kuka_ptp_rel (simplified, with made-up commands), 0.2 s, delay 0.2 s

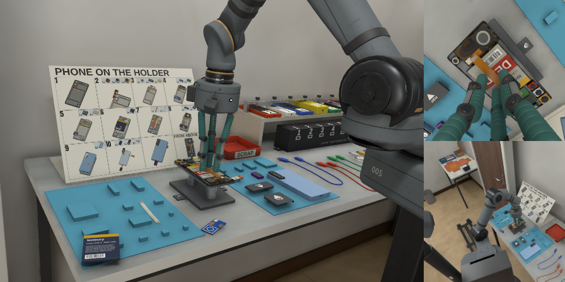R joints -3 71 35 108 -10 43 -4, 360 -324 75, 1 0 -100, 96 26 1, 20. Torso joints 745. Base. Camera 647 439 390, -34 -89 -30, -94 32 10

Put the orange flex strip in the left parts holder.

PTP_REL {A1 0.26, A2 -0.31, A3 -0.85, A4 -0.15, A5 -0.35, A6 1.19, A7 -0.26}
GRIP(12.3)
